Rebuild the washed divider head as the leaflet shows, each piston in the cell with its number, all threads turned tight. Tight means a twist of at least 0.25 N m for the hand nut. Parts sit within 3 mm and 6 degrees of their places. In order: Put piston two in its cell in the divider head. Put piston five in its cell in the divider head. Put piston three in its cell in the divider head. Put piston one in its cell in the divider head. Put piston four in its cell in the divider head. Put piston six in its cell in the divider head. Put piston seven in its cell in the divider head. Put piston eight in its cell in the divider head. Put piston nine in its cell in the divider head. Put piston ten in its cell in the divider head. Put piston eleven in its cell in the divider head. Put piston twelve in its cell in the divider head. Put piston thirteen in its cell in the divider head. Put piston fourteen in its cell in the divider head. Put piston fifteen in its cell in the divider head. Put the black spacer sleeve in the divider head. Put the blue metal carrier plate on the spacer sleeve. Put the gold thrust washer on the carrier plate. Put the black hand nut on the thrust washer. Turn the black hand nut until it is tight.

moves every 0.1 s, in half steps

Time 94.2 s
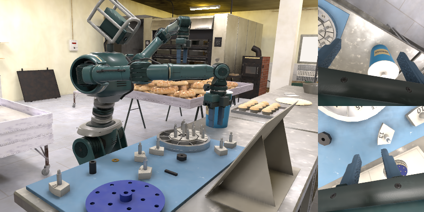C512 R559572509500600500582499558040e485521508 L532517628499600500535500594110e505478697

R504500502 B517518544
B520521550
B518518544
B512511529
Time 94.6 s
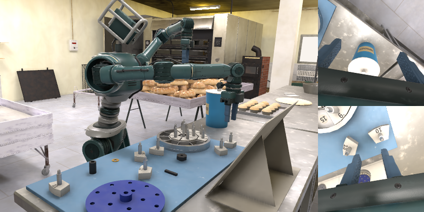C512 R581572532500600500573500568040e507521521 L539518647499600500523501597110e503478710

hold
hold
hold
hold
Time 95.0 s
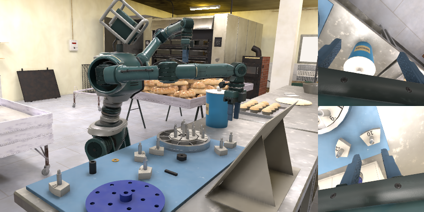C512 R583572535500600500572500569040e510521522 L539517648499600500521500598110e502478712

hold
hold
hold
R500512500
